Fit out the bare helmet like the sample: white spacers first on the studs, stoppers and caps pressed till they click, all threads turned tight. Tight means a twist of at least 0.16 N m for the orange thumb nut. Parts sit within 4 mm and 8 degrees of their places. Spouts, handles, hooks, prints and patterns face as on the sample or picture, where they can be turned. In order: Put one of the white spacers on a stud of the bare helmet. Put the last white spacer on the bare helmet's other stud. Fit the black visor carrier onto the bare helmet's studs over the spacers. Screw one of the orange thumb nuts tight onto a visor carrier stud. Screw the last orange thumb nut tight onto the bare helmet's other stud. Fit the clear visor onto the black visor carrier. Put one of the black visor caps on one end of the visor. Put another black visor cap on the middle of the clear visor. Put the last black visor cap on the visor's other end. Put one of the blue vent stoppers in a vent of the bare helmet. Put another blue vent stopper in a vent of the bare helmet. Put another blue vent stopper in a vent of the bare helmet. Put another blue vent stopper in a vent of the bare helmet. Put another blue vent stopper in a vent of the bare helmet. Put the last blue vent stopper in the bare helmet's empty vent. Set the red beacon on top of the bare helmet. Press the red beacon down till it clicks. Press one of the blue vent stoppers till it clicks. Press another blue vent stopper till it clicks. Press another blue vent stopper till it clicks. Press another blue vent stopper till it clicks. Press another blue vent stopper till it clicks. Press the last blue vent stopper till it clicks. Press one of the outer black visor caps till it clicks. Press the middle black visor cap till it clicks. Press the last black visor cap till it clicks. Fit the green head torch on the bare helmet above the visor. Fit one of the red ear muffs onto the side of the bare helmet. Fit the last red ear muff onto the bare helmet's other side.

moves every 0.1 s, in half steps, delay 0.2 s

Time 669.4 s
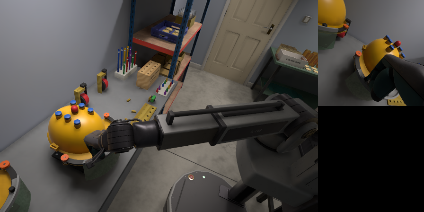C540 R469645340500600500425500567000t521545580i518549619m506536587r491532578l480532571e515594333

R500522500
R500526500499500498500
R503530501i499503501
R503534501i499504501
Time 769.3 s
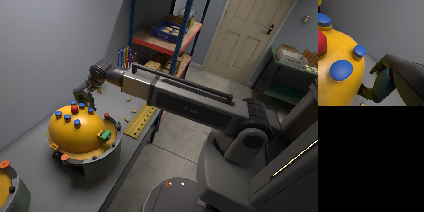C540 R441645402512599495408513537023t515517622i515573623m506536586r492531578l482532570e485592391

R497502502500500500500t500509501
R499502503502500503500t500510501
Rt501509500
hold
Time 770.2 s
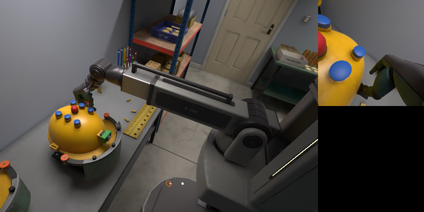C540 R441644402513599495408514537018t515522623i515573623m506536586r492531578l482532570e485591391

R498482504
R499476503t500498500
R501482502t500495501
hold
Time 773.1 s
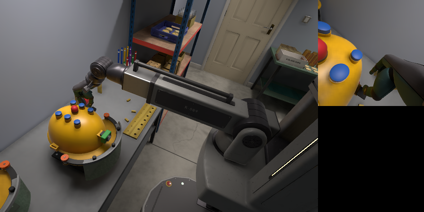C540 R441641402510599496408511537017t515522622i515573623m506536586r492531578l482532570e486589390

R499510503
R498508501500498500500
R498510501
R501510502
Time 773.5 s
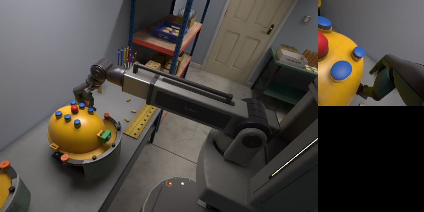C540 R441643402510599496408511537017t515522622i515573623m506536586r492531578l482532570e486591390

R501514502
R499518503
R499522503
R499526503500500500500
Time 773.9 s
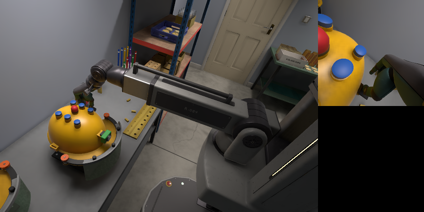C540 R441644402511599496408512536017t515523621i515573623m506536586r492531578l482532570e486591390

R499530503
R499534503
R501534502
R501532502t499493504
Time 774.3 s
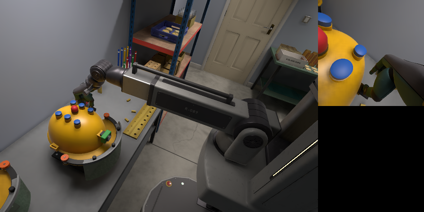C540 R441645402512599495408513536014t516525620i515573623m506536586r492531578l482532570e485593391

R501536502
R497502502500500500500t498491505
R498502501501500502500t498490505
Rt498490503
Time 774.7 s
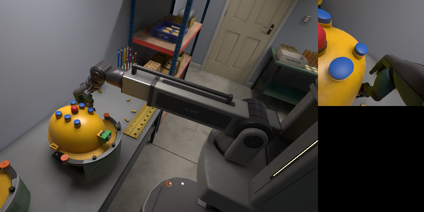C540 R441646402513599494408514536011t516528620i515573623m506536586r492531578l482532570e484592391

Rt499494501
Rt499493501
Rt499492501
Rt499491501
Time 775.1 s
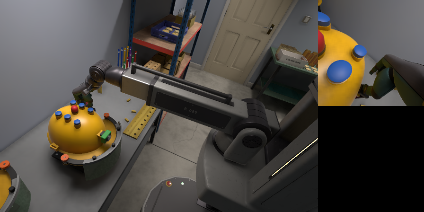C540 R441645402512599495408513536015t515524623i515573623m506536586r492531578l482532570e485592391

R505500501501500502500
R505490501t499490501
R501480502t500495500
R498476501t501504499
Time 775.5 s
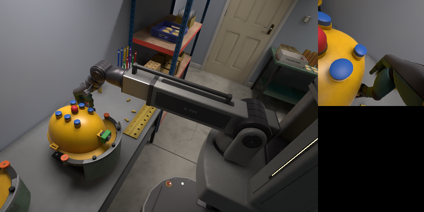C540 R441644402511599495408512536023t514517624i515573623m506536586r492531578l482532570e486591391

R498484501t501506499
R499494503
Rt500503499
hold
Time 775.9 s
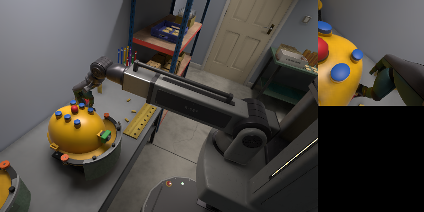C540 R441641402511599496408512536019t515520623i515573623m506536586r492531578l482532570e486589390

hold
R498504501
R498508501
R499510503
R499508503
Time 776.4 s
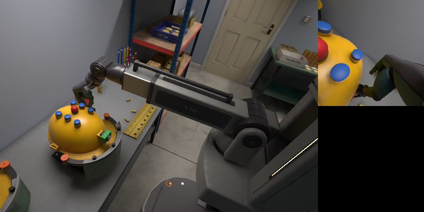C540 R441641402511599495408512536017t515522622i515573623m506536586r492531578l482532570e486589390

R498508501
R498510501
R499510503
R499508503502500499500
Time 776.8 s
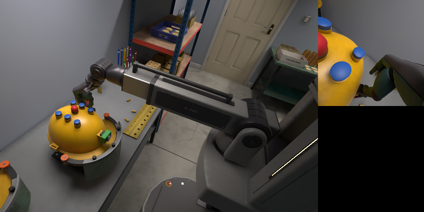C540 R441643402511599495408512536017t515522622i515573623m506536586r492531578l482532570e486591390

R498510501
R498512501
R499512503
R499514503
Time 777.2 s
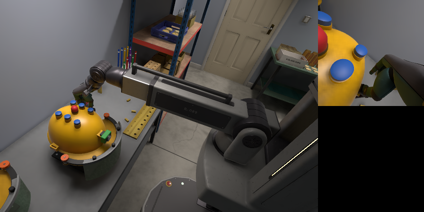C540 R441645402511599496408512537018t515522622i515573623m506536586r492531578l482532570e486592390

R499518503
R499522503t500500501
R499526503
R499530503
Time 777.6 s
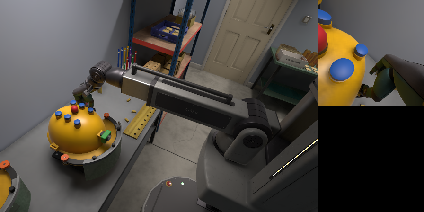C540 R441646402512599496408513536018t515522621i515573623m506536586r492531578l482532570e485593391

R499534503t500501502
R499536503
R497502502500500500500t500503503
R498502501502500503500
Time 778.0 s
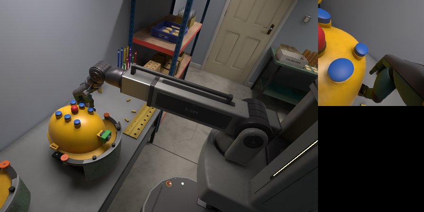C540 R441646402513599495408514536020t515520621i515573623m506536586r492531578l482532570e484593391

hold
Rt500502500
hold
hold
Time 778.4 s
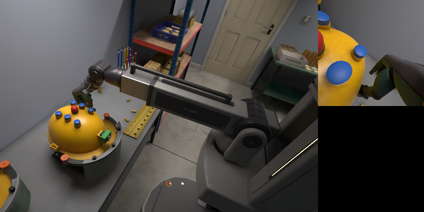C540 R440645402512599495408513536017t515523623i515573623m506536586r492531578l482532570e485592391

R501496502502500503500t501500500
R501484502
R501478502
R499478503t500499499
